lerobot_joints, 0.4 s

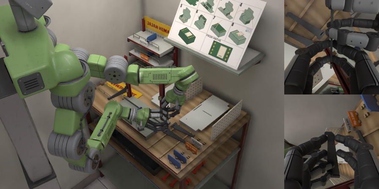R joints -42 -37 45 84 83 92 52, 480 -149 1016, 79 -51 -33, -30 13 -94, 13, tips 19 -15 145, 18 14 145, -18 18 146, -18 -17 146. L joints -36 56 9 26 118 145 122, 521 -97 1021, -24 26 -94, -78 52 34, 0, tips 19 6 146, 18 -7 146, -18 -7 146, -18 6 145. Torso joints 830. Base. Camera -83 -1019 2062, 35 68 -64, 86 -50 -6
{"right_j1.pos": -42.1, "right_j2.pos": -36.5, "right_j3.pos": 45.1, "right_j4.pos": 84.2, "right_j5.pos": 82.9, "right_j6.pos": 91.7, "right_j7.pos": 51.8, "right_grip.pos": 10, "right_thumb_x.pos": 18.6, "right_thumb_y.pos": -15.1, "right_thumb_z.pos": 145.0, "right_index_x.pos": 18.4, "right_index_y.pos": 13.8, "right_index_z.pos": 145.2, "right_middle_x.pos": -18.4, "right_middle_y.pos": 17.8, "right_middle_z.pos": 145.8, "right_ring_x.pos": -18.4, "right_ring_y.pos": -17.3, "right_ring_z.pos": 146.1, "left_j1.pos": -35.6, "left_j2.pos": 56.3, "left_j3.pos": 9.3, "left_j4.pos": 25.7, "left_j5.pos": 117.9, "left_j6.pos": 145.2, "left_j7.pos": 122.4, "left_grip.pos": 0, "left_thumb_x.pos": 18.6, "left_thumb_y.pos": 5.9, "left_thumb_z.pos": 146.1, "left_index_x.pos": 18.4, "left_index_y.pos": -7.4, "left_index_z.pos": 146.0, "left_middle_x.pos": -18.4, "left_middle_y.pos": -7.3, "left_middle_z.pos": 145.7, "left_ring_x.pos": -18.4, "left_ring_y.pos": 6.2, "left_ring_z.pos": 145.2, "t1.pos": 829.9, "forward.pos": 0.0, "left.pos": 0.0, "turn_left.pos": 0.0}

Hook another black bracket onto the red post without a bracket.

{"right_j1.pos": -44.1, "right_j2.pos": -37.3, "right_j3.pos": 45.6, "right_j4.pos": 84.8, "right_j5.pos": 81.6, "right_j6.pos": 94.4, "right_j7.pos": 51.1, "right_grip.pos": 23, "right_thumb_x.pos": 18.6, "right_thumb_y.pos": -22.1, "right_thumb_z.pos": 145.9, "right_index_x.pos": 18.4, "right_index_y.pos": 23.2, "right_index_z.pos": 146.0, "right_middle_x.pos": -18.4, "right_middle_y.pos": 22.8, "right_middle_z.pos": 145.8, "right_ring_x.pos": -18.4, "right_ring_y.pos": -23.3, "right_ring_z.pos": 146.1, "left_j1.pos": -35.6, "left_j2.pos": 56.2, "left_j3.pos": 9.4, "left_j4.pos": 25.7, "left_j5.pos": 117.8, "left_j6.pos": 145.2, "left_j7.pos": 122.4, "left_grip.pos": 0, "left_thumb_x.pos": 18.6, "left_thumb_y.pos": -19.7, "left_thumb_z.pos": 129.9, "left_index_x.pos": 18.4, "left_index_y.pos": 27.6, "left_index_z.pos": 122.1, "left_middle_x.pos": -18.4, "left_middle_y.pos": 27.2, "left_middle_z.pos": 122.1, "left_ring_x.pos": -18.4, "left_ring_y.pos": -26.7, "left_ring_z.pos": 123.3, "t1.pos": 829.9, "forward.pos": 0.0, "left.pos": 0.1, "turn_left.pos": 0.0}
